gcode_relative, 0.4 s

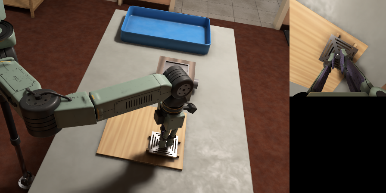R 803 -67 47, 0 0 -100, 51 -86 0, 14. Base. Camera 770 -752 834, -6 74 -67, 98 17 10

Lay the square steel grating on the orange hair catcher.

G91 G1 X0.1 Y15.8 Z67.9 A0.0 B0.0 C0.0 S6.3
